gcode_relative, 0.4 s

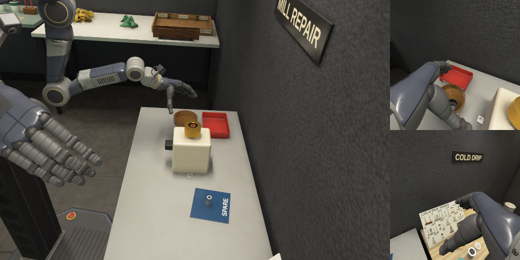R 426 -357 502, 57 25 -78, 69 -67 28, 96, tips 15 -12 123, 21 106 124, 4 106 125, -13 107 122, -28 104 102. L 482 303 193, 53 -21 -82, -51 -86 -10, 96, tips 15 24 116, 21 -118 117, 3 -118 118, -13 -119 114, -29 -115 94. Base. Camera 632 -660 800, -8 80 -60, 99 15 7

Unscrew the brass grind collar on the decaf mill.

T2 G91 G1 X13.7 Y-31.4 Z26.3 A6.1 B6.6 C-13.1 S96.0
